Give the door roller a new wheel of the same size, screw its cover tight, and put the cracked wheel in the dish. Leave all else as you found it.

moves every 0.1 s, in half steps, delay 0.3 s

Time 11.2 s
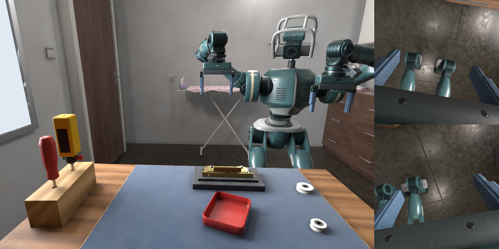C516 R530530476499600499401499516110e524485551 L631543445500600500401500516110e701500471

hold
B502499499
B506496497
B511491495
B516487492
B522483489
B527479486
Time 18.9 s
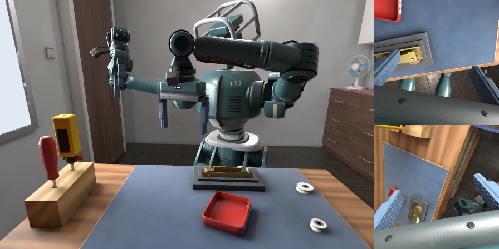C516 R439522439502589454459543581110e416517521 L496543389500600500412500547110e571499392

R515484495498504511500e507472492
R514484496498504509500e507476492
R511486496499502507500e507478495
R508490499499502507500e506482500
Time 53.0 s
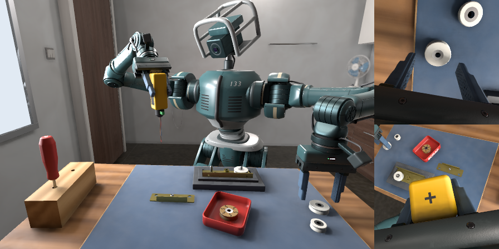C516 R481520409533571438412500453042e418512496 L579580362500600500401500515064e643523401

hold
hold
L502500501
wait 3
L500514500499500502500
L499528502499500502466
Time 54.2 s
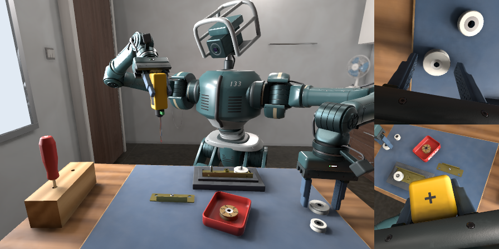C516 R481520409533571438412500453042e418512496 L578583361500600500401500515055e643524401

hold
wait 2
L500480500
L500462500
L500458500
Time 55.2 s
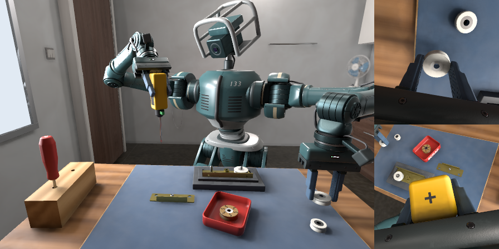C516 R481520409533571438412500453042e418512496 L578576361499600500401499515040e643523401

L418474551500484500500
L416484554500484500500
L414492555500482500500
L414498555502482501500e432476472
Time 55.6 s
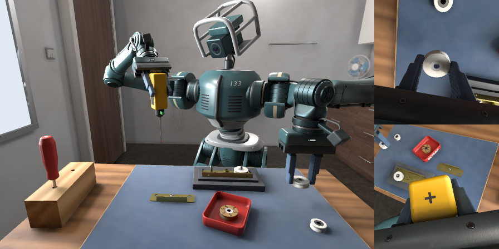C516 R481520409533571438412500453042e418511496 L568570367500600499400500508040e638518397

L413500554502484501500e425474474
L413502554500482500500e420478476
L413502554500482500500e415484479
L414502553502482501500e414484486
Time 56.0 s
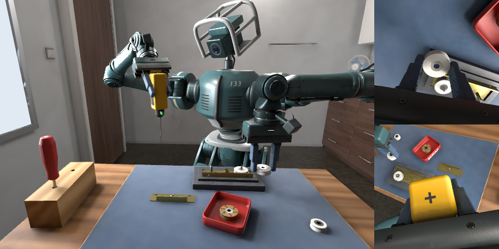C516 R481520409533571438412500453042e418512496 L547568381500600499400500493040e624513391

L417500552502482501500
L428500546500486500500
L442500537499490502500
L469500521500494503500
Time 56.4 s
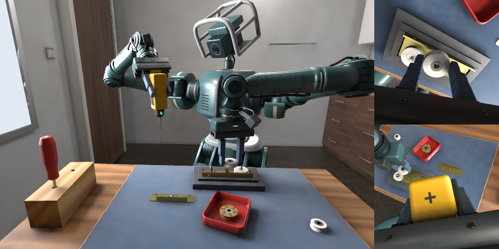C516 R481520409533571438412500453042e418512496 L528569393501600500402501479040e605509386

L491500508
L500500500
hold
hold
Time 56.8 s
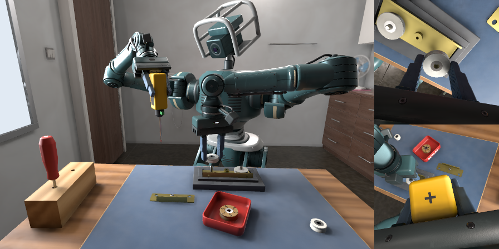C516 R481520409533571438412500453042e418512496 L518569399500600500404500473040e592507386

hold
hold
L500500497
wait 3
L502506501
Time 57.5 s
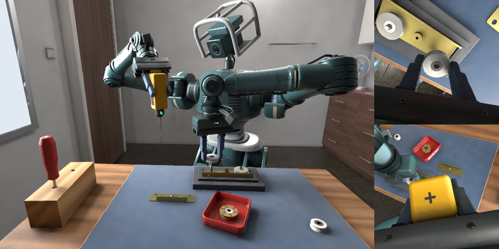C516 R481520409533571438412500453042e418512496 L518569399500600500404500473040e592507386

L500514503
L499516502
L500516500
L500516500
L500514500
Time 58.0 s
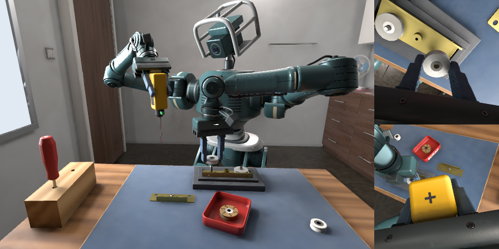C516 R481520409533571438412500453042e418512496 L518570399500600500404500473040e592508385

L500508500
hold
hold
L502510501
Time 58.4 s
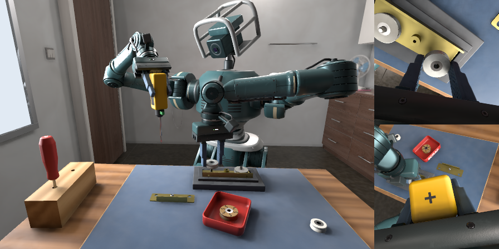C516 R481520409533571438412500453042e418512496 L518573399500600500404500473040e591510385

L502520501
L500522500
L500516500
L500508500
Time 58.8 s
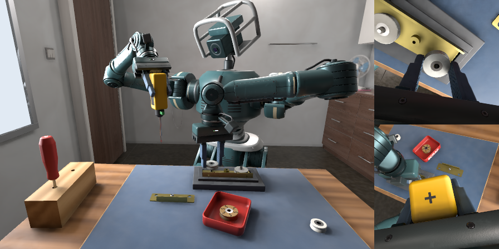C516 R481520409533571438412500453042e418512496 L518575399500600500404500473040e591510385

L500502500500500500513
hold
hold
hold
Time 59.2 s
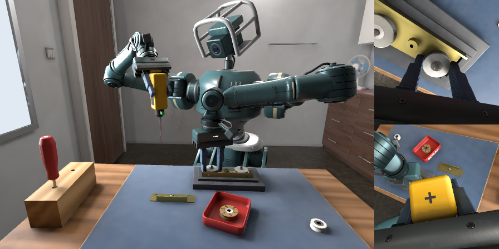C516 R481520409533571438412500453042e418512496 L518578399500600500404500473040e591512384

hold
hold
L502486501
L502470501e500478506
L500466500
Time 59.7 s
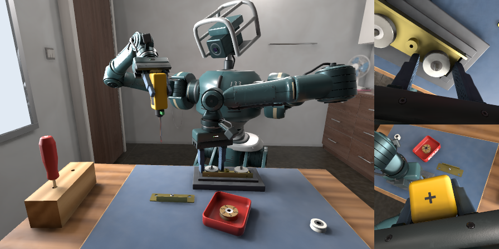C516 R481520409533571438412500453042e418512496 L518578399500600500404500473053e591512384

L495470496500500500540
L473482473500508500540
L447494448500518500540
L430500431500524500538
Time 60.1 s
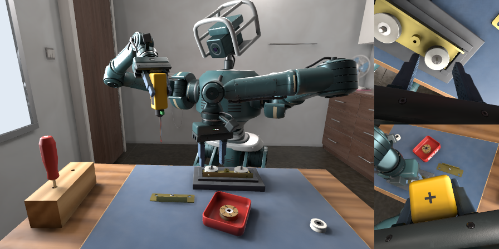C516 R481520409533571438412500453042e418511496 L518573399500600500404500473053e592509385

L424498423498526499500
L422498422498528499500
L424500423500528500500
L439514436499522502500
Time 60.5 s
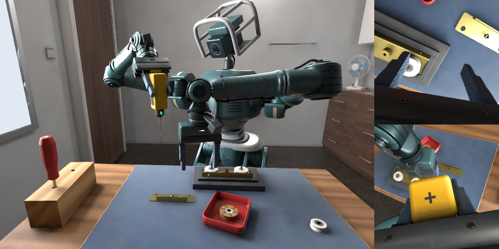C516 R481520409533571438412500453042e418511496 L506571387500600500401500487086e583510385

L456530453499516502500
L476542473
L492548491
L498530499
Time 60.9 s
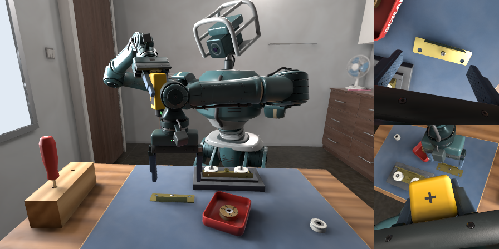C516 R481520409533571438412500453042e418511496 L491573372501600500400500505102e566515389

L500510500
hold
L500500500500502500500
hold
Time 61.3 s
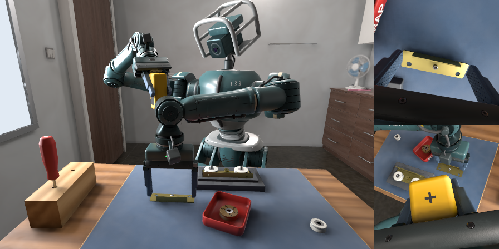C516 R481520409533571438412500453042e418511496 L489580370500600500400500507102e562520390

hold
L500514503
L500528503500500500466
L502522501
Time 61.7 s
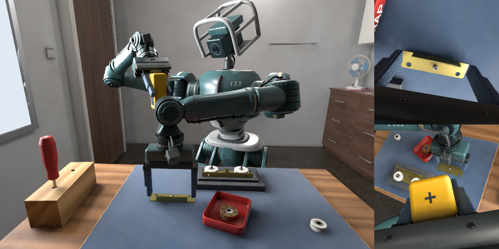C516 R481520409533571438412500453042e418511496 L489580370500600500400500508102e562520390

hold
hold
hold
hold
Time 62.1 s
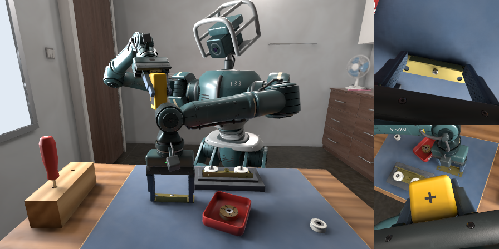C516 R481520409533571438412500453042e418512496 L489584370500600500400500508083e562522389

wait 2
L498498499
L498494496
L500486497
L500474500
L500460500
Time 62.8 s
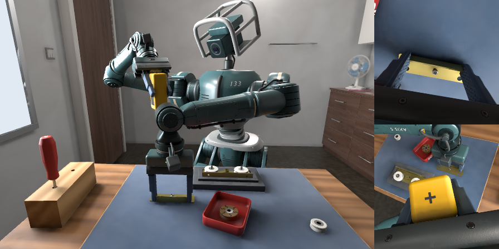C516 R481520409533571438412500453042e418511496 L489584370500600500400500508079e562522389

L500452500
L500454500
L505458504
L527468518e533470492
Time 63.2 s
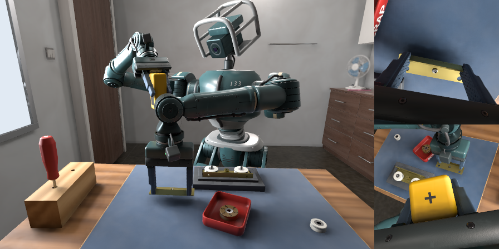C516 R481520409533571438412500453042e418511496 L489577370500600500400500508079e562520390

L552476529
L569482539
L577486546
L581492547
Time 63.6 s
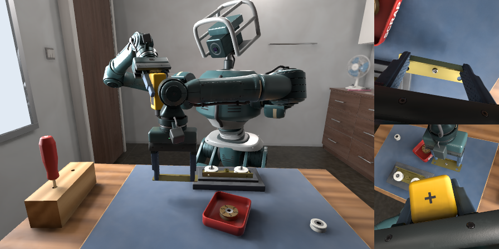C516 R481520409533571438412500453042e418511496 L493569372500600500400500508079e565514389

L583498548
L583500548
L581502547501498498500
L569502542
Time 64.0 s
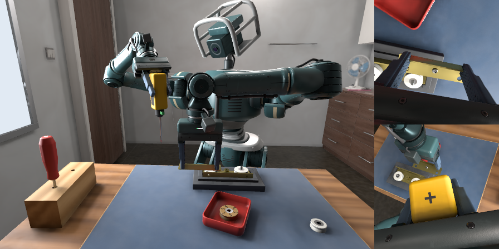C516 R481520409533571438412500453042e418511496 L510567382500600499400500508079e583510385

L555500532e550492507
L530500518e527492505
Le510500501
hold
